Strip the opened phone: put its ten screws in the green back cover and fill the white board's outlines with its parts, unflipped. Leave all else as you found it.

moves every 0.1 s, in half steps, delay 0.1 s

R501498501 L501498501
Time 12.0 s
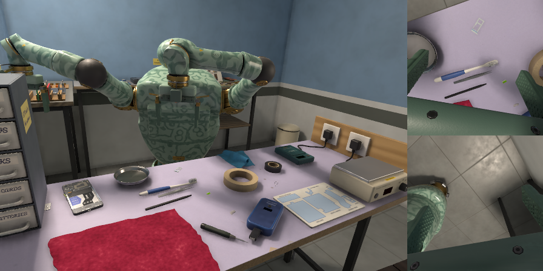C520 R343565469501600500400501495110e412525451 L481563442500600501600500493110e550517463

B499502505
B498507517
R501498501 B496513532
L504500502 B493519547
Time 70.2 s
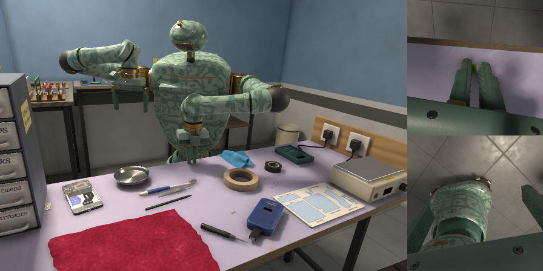C520 R431563487500600500401500516110e366521513 L494605461501600500596499528011e566539461

L500502500500520500500
L501502501500514500500
hold
hold
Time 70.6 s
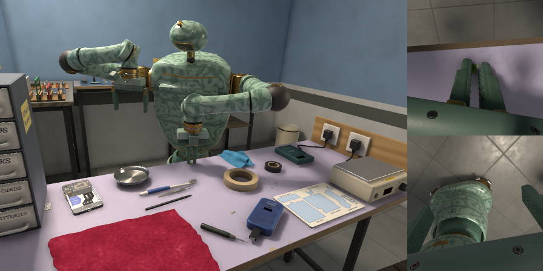C520 R431563487500600500401500516110e366521513 L494605461501600500599499515011e565538461

L500500500
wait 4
L500500500500500500509
hold
hold
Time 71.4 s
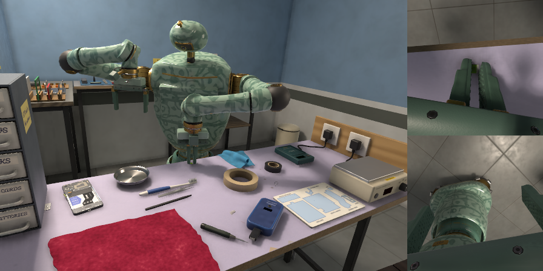C520 R431563487500600500401500516110e366521513 L494605461501600500599499515020e565538461

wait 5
L501488501
L501478501
L500482503
hold
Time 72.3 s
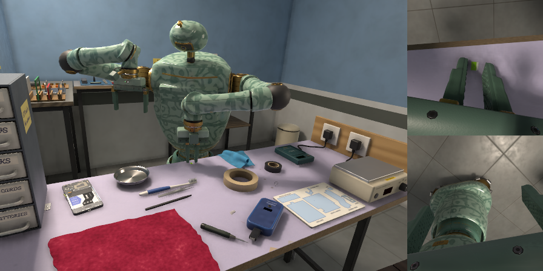C520 R431563487500600500401500516110e366521513 L494603461501600500599499515020e566537461

L500498500
hold
hold
hold
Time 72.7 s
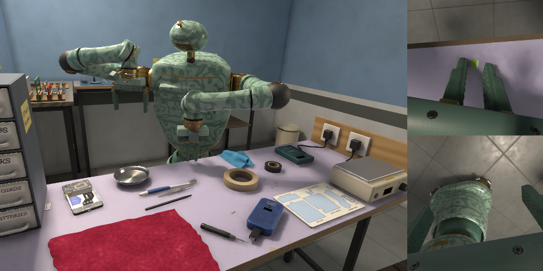C520 R431563487500600500401500516110e366521513 L494602461501600500599499515020e566536461

L500500500494494500480
L501500499487488498500
L500502497482484498500
L500502497480482496500
L502502496479480495500
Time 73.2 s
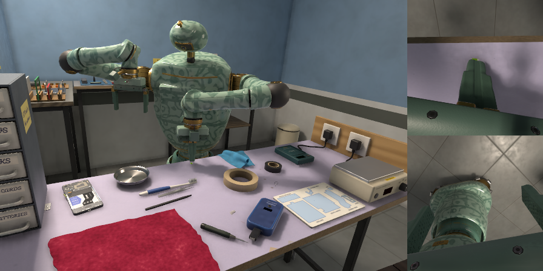C520 R431563487500600500401500516110e366521513 L494602460502600492597500523000e565536461

L503502497479480495500
L503500497480480493500
L503500497482482492500
L501500499486486494500
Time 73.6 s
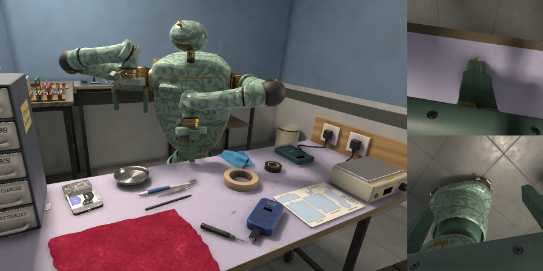C520 R431563487500600500401500516110e366521513 L495603459509597477593501537000e560534460

L501500499490490495500
hold
hold
hold
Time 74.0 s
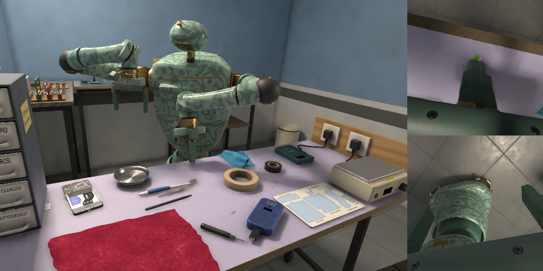C520 R431563487500600500401500516110e366521513 L495603459514595471590500544000e556532460

L500502500
L501504501
L501504501
L500504500
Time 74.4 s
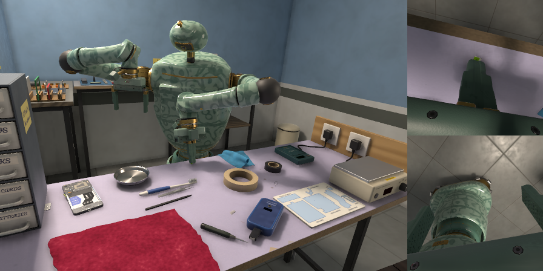C520 R431563487500600500401500516110e366521513 L495604459514595471590500544000e556533459

L499506501
L501498501
L501498501
hold
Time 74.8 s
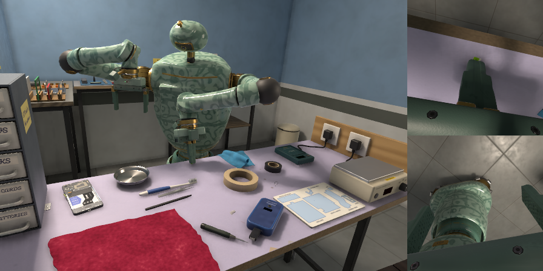C520 R431563487500600500401500516110e366521513 L495604459514595471590500544000e556533459

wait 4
L499500501
L498502504499500499500
L495502507
L495504510
